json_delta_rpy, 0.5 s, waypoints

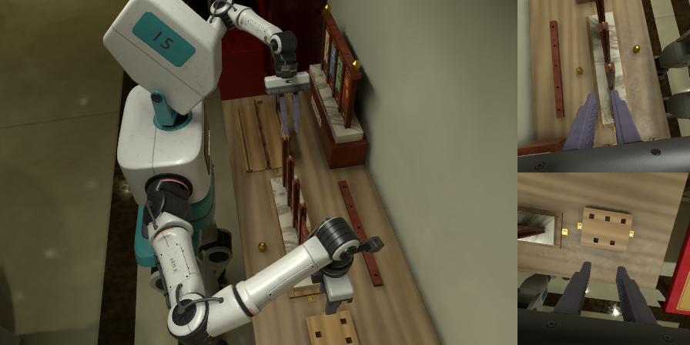R 402 -450 1096, 0 1 -100, 6 -100 -1, 40. L 395 111 1096, 3 -44 -90, -100 -6 -1, 22. Base. Camera 261 -856 2029, 1 65 -76, 99 -9 -6

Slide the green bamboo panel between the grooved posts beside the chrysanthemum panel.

{"right": {"position": {"x": 0.3, "y": 0.2, "z": -0.1}}, "left": {"position": {"x": 5.0, "y": 108.2, "z": -57.1}, "rotation": {"roll": 0.5, "pitch": 0.2, "yaw": 0.0}, "grip": 0.21}, "base": {"forward": -0.1, "left": 0.0, "turn_left": 0.0}}
